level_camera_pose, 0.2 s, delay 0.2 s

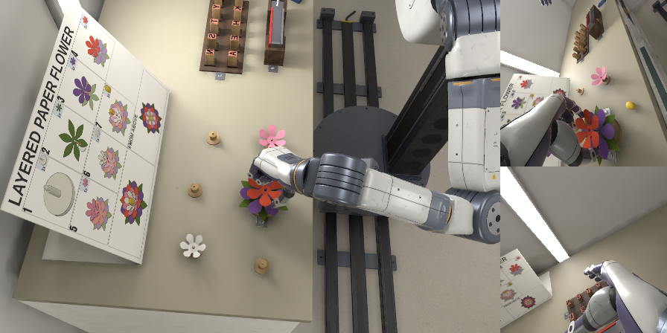R 44 596 832, -41 61 -68, -73 22 64, 96, tips 15 -12 123, 21 106 124, 4 106 125, -13 107 122, -28 104 102. L 62 780 363, -32 94 -14, 44 2 -90, 38, tips 15 -10 124, 15 -83 125, 6 -44 72, -10 -40 65, -22 -39 59. Camera 856, 3 89 46, 100 -4 0
R511649458459561432427522564096t500500500i500500500m500500500r500500500l500500500 L515695341468594486544502410038t500500500i500500500m500500500r500500500l500500500

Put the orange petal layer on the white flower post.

L515697341471595489544503410037
